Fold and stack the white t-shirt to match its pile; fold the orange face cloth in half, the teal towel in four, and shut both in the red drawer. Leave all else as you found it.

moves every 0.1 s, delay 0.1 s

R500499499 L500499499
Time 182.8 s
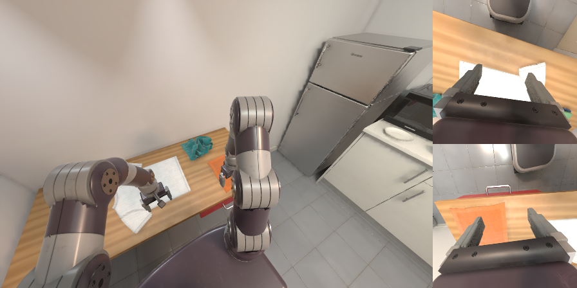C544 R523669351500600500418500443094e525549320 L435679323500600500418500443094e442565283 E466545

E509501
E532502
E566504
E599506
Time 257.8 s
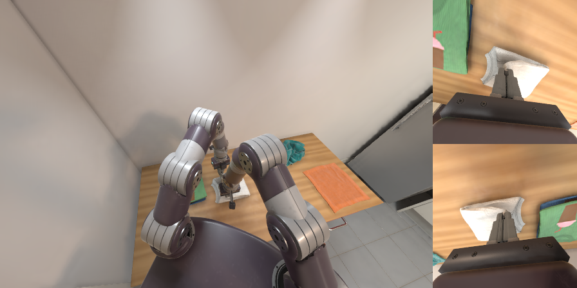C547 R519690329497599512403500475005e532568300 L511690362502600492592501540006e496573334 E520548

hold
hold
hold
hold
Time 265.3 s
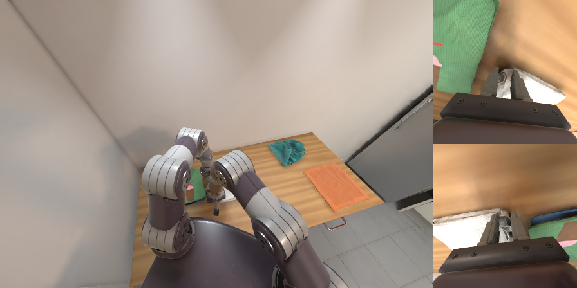C547 R504707327500599512403503476028e517584300 L495707359508599493584497554028e484589330 E520548

R499483498 L497483499499500504500
R500484498500500502500 L500483499499500504500
R500487498 L501485500
R502489499500500501503 L501488500499500502503
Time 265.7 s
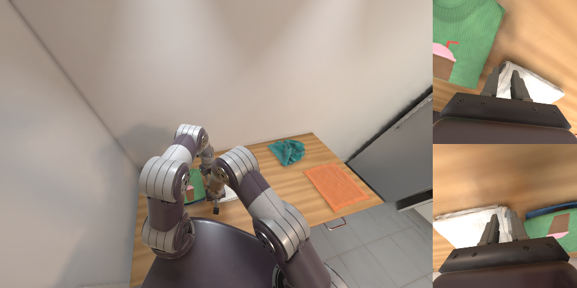C547 R503700327497599512403500476028e519578299 L494700360503600492584501554029e484584329 E520548

R509492500 L508491502500501501500
R518494503500500500507 L517494504500502500505
R528494506 L527494506500504500500
R535493507500500500505 L534492508500504500505
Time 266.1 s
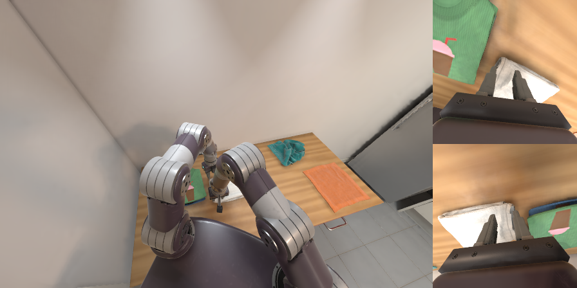C547 R510697328497599512403500476036e524575301 L501698362502600492586502552036e489583328 E520548

R537491508 L537491509500504500500
R536491508500500500503 L535492509500504499500
R530493506 L529493507500504499500
R522495504 L521494505500503499500
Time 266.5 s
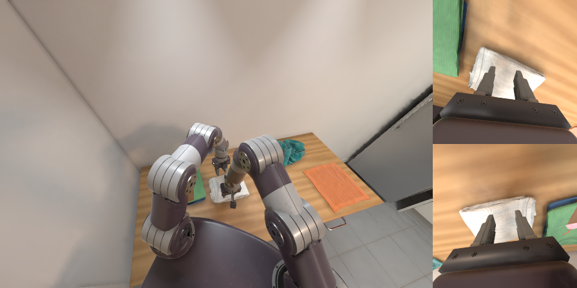C547 R524695332497599511403500476044e534572304 L514695366502600491589502546041e495585329 E520548

R512496503 L512496502
L504499500501501499503
hold
L500499499500500500500
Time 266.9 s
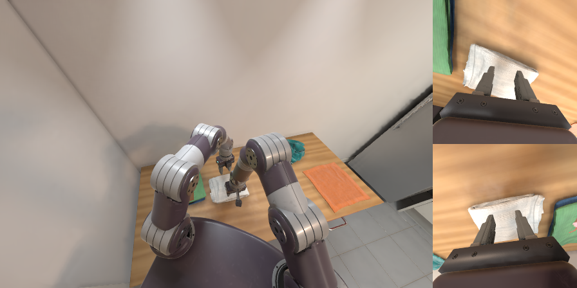C547 R527694333497599512403500476044e537571304 L517694367503600492589501545044e497585329 E520548

hold
hold
hold
R505501500500500501500 L505500500500501501500
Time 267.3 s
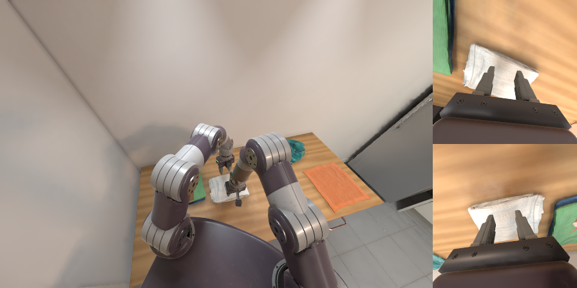C547 R527694333497599512403500476044e537571304 L517694367502600492589502545044e497585329 E520548

R511502502500499502500 L511502501500502502500
R518504503500499503500 L517504502499503503500
R521505504500499504497 L521505503499503503497
R523506505500499504500 L523505503499504503500
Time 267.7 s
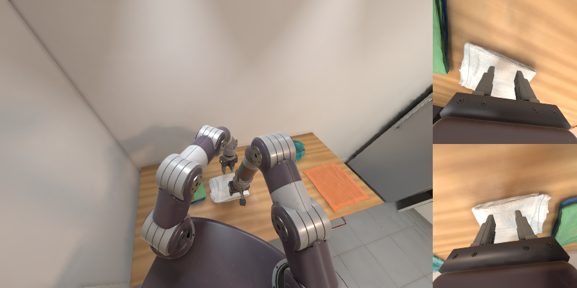C547 R533696335493599511403496475041e543573306 L524696368498600490591506542043e502589330 E520548

R523506504501499504500 L524505503499504503500
R523506504501498504500 L524505503499504503500
R523506504500498505500e515507499 L524506503499505503500e519517505
R522508504500499504500e513505504 L523508503499505503500e520518506
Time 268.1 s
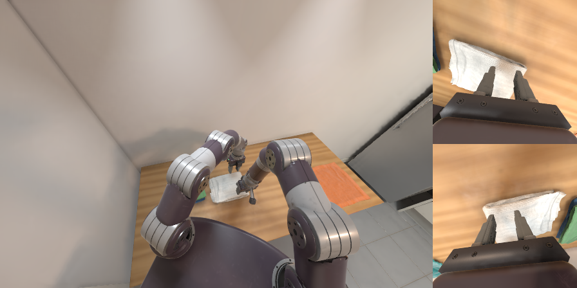C547 R543698338486598511404490473041e553577306 L534698370493599488593511535041e510597332 E520548

R521511504500499504500e511506506 L522510503500504503500e519520505
R517517504500499503500e511508506 L517515502500502502500e515522504
R511521502e508511507 L512520500e510522505
R506520501e504512507 L507520499e506519504
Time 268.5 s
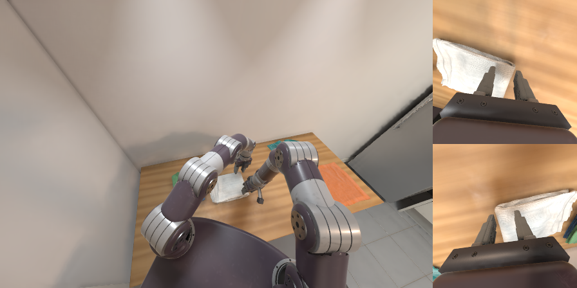C547 R549705339482598511405486472041e559583309 L541705371488599488594515532041e516605334 E520548

R503516501e502510506 L504516499e504515503
R501509501 L501509499
R500503499
hold
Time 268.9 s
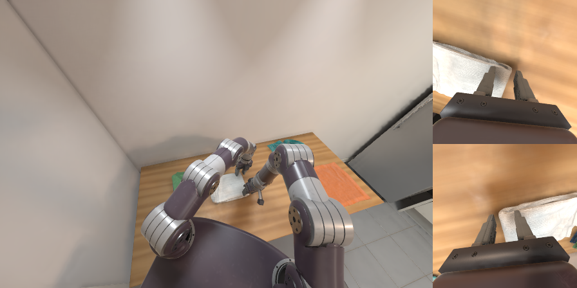C547 R551709340482598511405486472041e561587311 L542709371489599488594514532041e517609334 E520548

hold
L500499499
hold
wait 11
R500501499 L499500499
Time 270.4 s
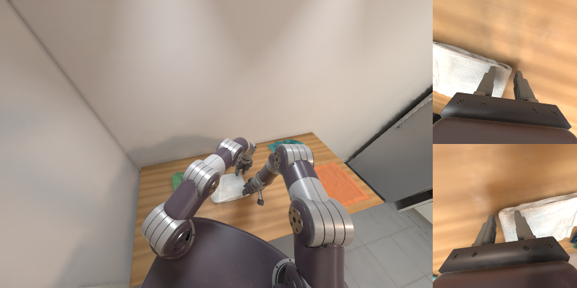C547 R551709340482598511405486472041e560587311 L542709371489599488594514532041e517609334 E520548

R499502499 L499502499
R499502499 L499504499
R499502500 L499504499
R499503500 L499503498
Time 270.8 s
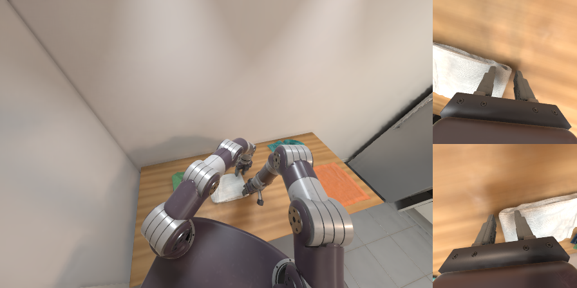C547 R550711340482598511405486472041e560588312 L542711371489599488594514532041e517610335 E520548

R499503499 L499503498
R499502499 L499503498
R499502499 L499504499
R499502499 L499504499
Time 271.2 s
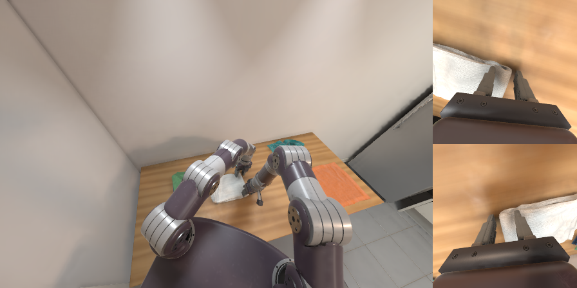C547 R550712340482598511405486472041e560589312 L542713371489599488594514532041e517611335 E520548

R499503499 L499504499
R499503499 L499503498
R499503499 L499503498
R499502500
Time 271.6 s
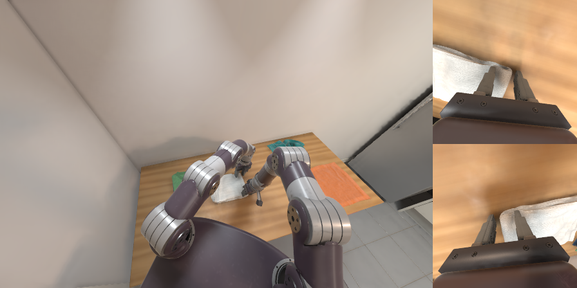C547 R550713341482598511405486472041e560591312 L542713371489599488594514532041e517612335 E520548

R499503500
hold
R499502500500500500495 L499503498500500500494
hold
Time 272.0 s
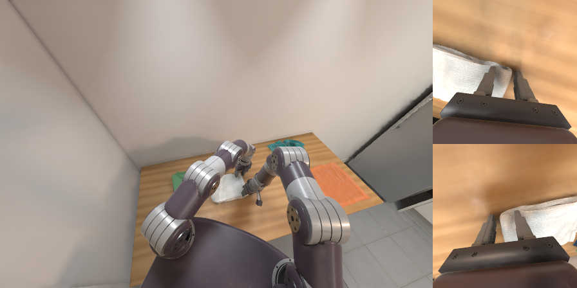C547 R550713341483598511405487472036e560591313 L542713371489599488594514532036e517612335 E520548

R498501500500500501495 L498503498500500500495
R498501500
R498502499500500500494 L498503498500500499494
R498502499 L497503498
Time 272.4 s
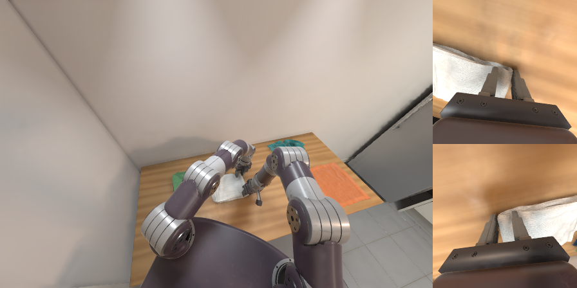C547 R549713341483598511405486472026e560591313 L541713371488599488594515532027e517612335 E520548

R498501499500500500496 L497503499500500499495
R498502499 L497503498
R498502499500500500494 L498503498500500500494
R497502499 L497503498
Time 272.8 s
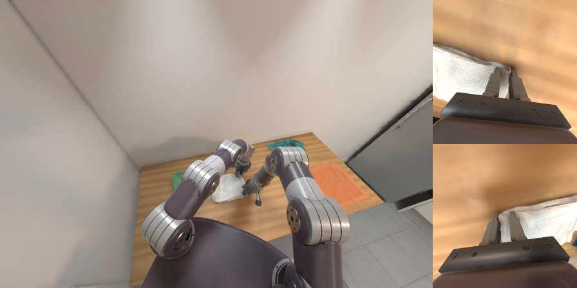C547 R549713341482598511405486472018e559591313 L541713371489599488594514532018e517611335 E520548

R497502499500500500491 L497504498500500500491
R497502498500500500491 L495503498500500500491
R496503497500500500495 L494503498500500500494
R496503497500500499495 L495503498500500500494
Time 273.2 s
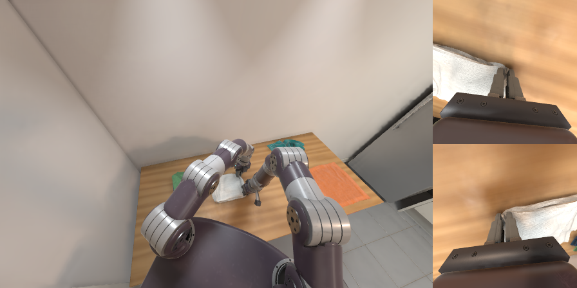C547 R547713341482598512405486472007e558591312 L540713371489599488594514532007e516610335 E520548

hold
R498503497499500500500 L497503498
hold
R499503498
hold
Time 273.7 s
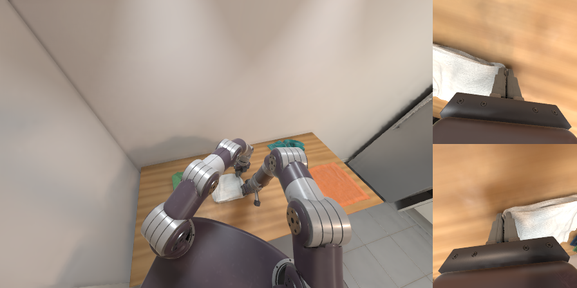C547 R547713341482598512405486472007e558590312 L539713371489599488594514532007e516610335 E520548

hold
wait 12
R498497497 L496497498500500499500
R497491497500500499500 L495491498
R495484497500500497500 L494484498500500498500
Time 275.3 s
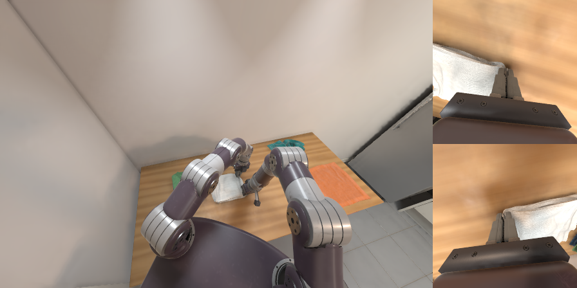C547 R546710339483598512405487472006e557589311 L538710370490599488594513532007e515607335 E520548

R494477497500500497500 L494477497500500498500
R494475497500500497500 L494474497501500497500
R494475497500500497500 L495474498501500497500
R494476497500500497500 L493475497500500498500
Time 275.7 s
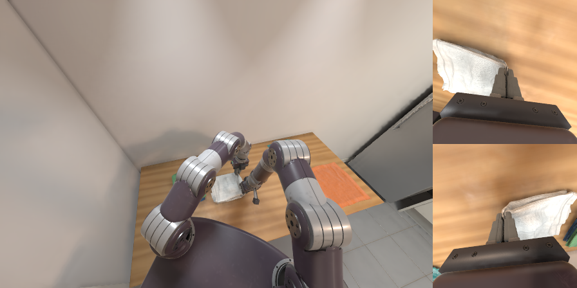C547 R544701339487598512404491472006e554579310 L536701369494599489594509532007e513596334 E520548

R492476498501500498500 L492475498500500498500
R491477497501500498500 L491476497500499498500
R490477496 L490476496500498499500
R489478496500500499500 L489477496500498499500
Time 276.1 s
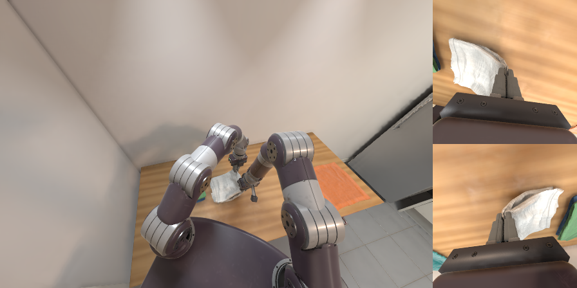C547 R541691338490599513404494472006e550569307 L533691368497599490594506533007e509585332 E520548

R488479496500500499500 L488478496500498499500
R488479496500500498500 L488478496500498499500
R488478496 L488477496500498499500
R488478496501501498500 L488477496501498499500
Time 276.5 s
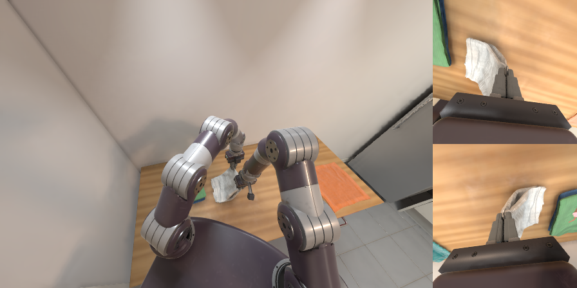C547 R536682337492599513404496472006e547562301 L528682367499600490593504536007e504576329 E520548

R488478496 L488478496501499499500
R487478496500500498500 L487478496500499499500
R486479496 L486479496500498499500
R484480496500500499500 L485480495500498499500
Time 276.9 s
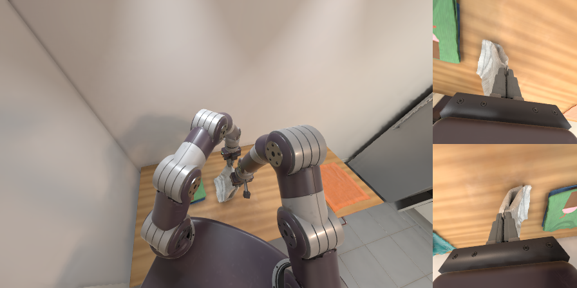C547 R530672335495599514404499472006e544556294 L522672365502600491592502538007e499568326 E520548

R483481495 L484481494500498499500
R482483494 L482483494500497500500
R481484494 L481484494500497501500
R480485494 L480485494499497501500
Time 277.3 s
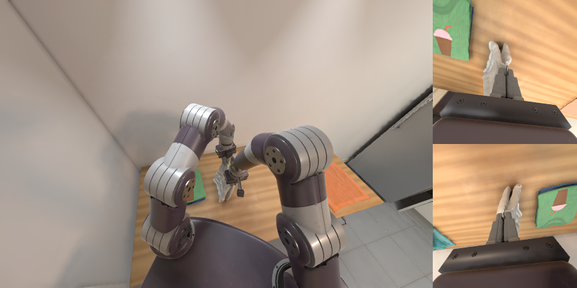C547 R523666333496599514404500472006e541552289 L515666363503600492591501541007e493561322 E520548

R480485494 L480485494499497500500
R482484494500500500500 L482483494500497500500
R484482494 L485481495500498501500
R489479496 L489478496
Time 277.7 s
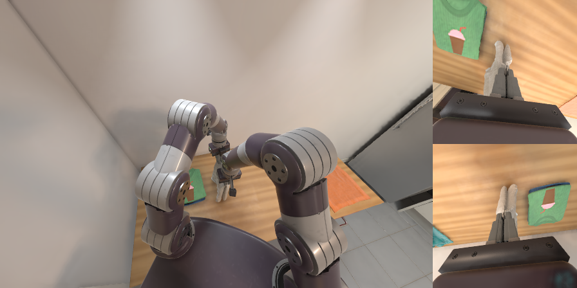C547 R514658331496599514404500472006e539549283 L507658361503600491589501545007e488556317 E520548

R493476497 L492476497
R496474498 L496474498
R497476498 L498475498
R498479499 L499479498
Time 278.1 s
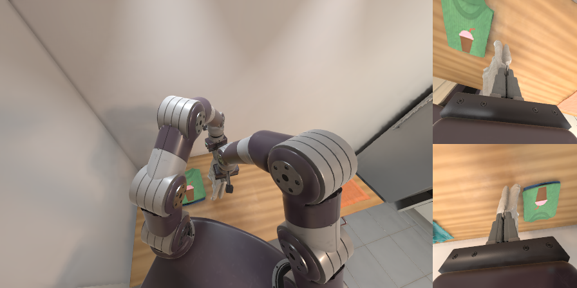C547 R512648330496599514404500472006e540545278 L505648361502600491589502545007e485551313 E520548

R499484499 L499484498
R500491499 L500491499
hold
hold
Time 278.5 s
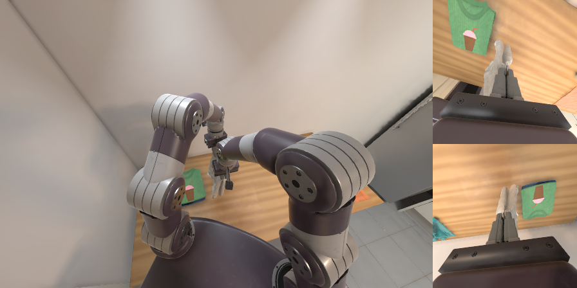C547 R512645331496599514404500472006e541544276 L504645361502600491589502545007e485550311 E520548

hold
hold
hold
hold
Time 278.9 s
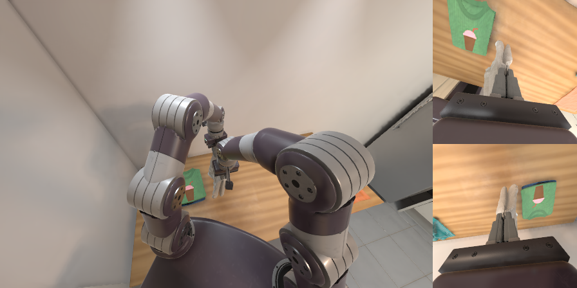C547 R512645330496599514404500472006e541544276 L504645361502600491589502545007e485550311 E520548

hold
hold
hold
hold
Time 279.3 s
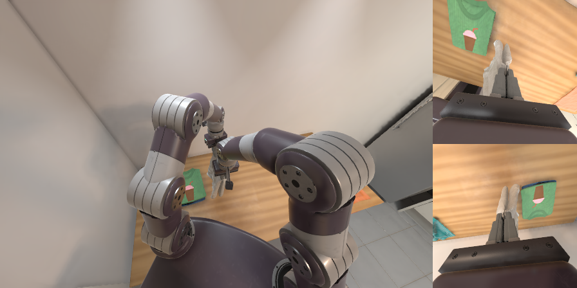C547 R512645330496599514404500472006e541544276 L504645361502600491589502545007e485550311 E520548

hold
hold
hold
hold
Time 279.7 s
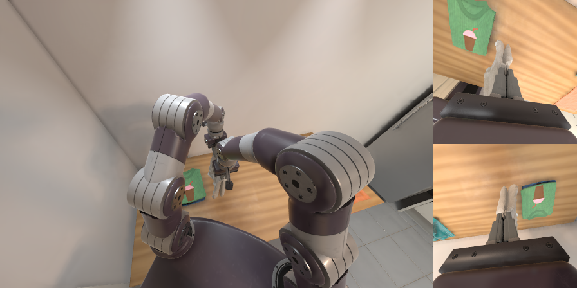C547 R512645330496599514404500472006e541544276 L504645361502600491589502545007e485550311 E520548

hold
hold
hold
hold
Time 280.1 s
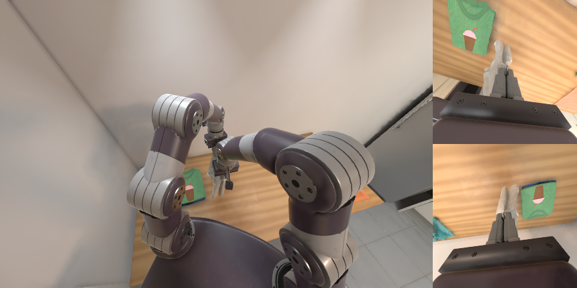C547 R512645330496599514404500472006e541544276 L504645361502600491589502545007e485550311 E520548

hold
hold
hold
hold
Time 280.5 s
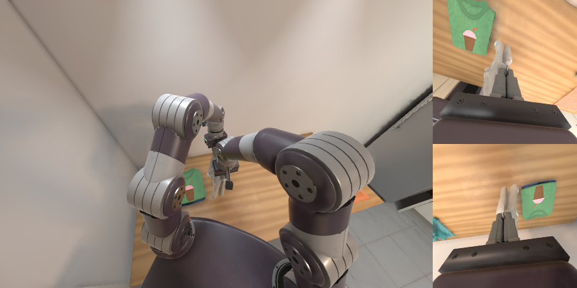C547 R512645330496599514404500472006e541544276 L504645361502600491589502545007e485550311 E520548

hold
B500500501
B499500508
B498499520
B496499534
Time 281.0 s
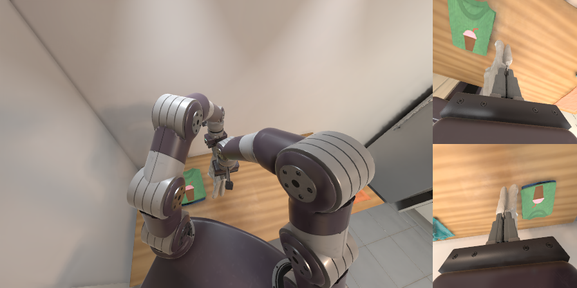C547 R512645330496599514404500472006e541544276 L504645360502600491589502545007e485550311 E520548

B494499546
B493499557
B492498566
B491498573
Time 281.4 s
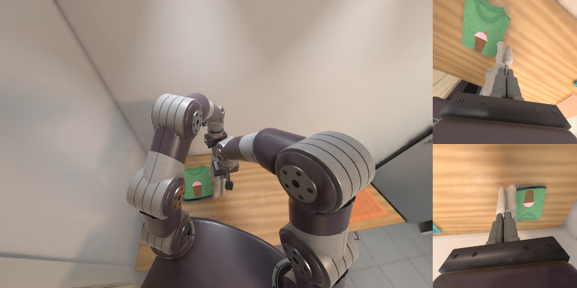C547 R512645330496599514404500472006e540544276 L504645360502600491589502545007e483549310 E520548

B491497576
B491497577
B491498576
B492498572
